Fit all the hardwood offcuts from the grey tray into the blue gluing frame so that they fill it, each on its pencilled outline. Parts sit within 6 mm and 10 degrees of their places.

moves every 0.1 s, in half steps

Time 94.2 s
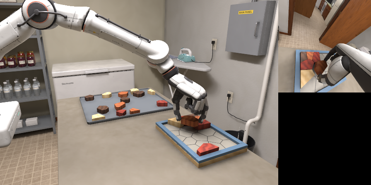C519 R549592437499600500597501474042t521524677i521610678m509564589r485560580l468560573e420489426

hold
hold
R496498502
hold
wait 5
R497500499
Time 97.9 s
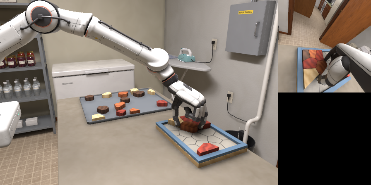C519 R549599439500600501596501473046t521520677i521613678m509562604r486557590l470555583e422492427

R497472499r500500503
R496470502r500500503l500500501
R491474516498496501500
R484482536496492502500m499500501
R473484558496488500500
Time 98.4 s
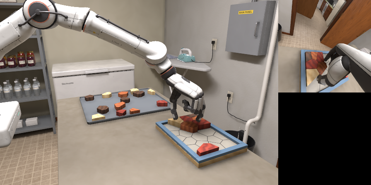C519 R547593444499600499597501477046t521520677i521612678m509562605r486557593l469555584e420489428

R466488576494484501500m500500501
R461492590492480502500
R457494597492478502500
R453496601492478502500
R454498603492478502500l501500501
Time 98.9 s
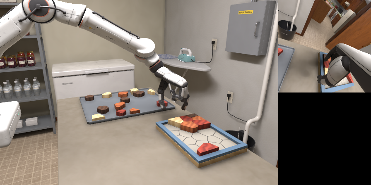C519 R536591469499600491600500496046t521520677i521612678m509562606r486557593l469555584e414484438

R456500602494478501500
R455500600493478499500
R453498601493478499500
R453498601493478499500
R454500603493478499500
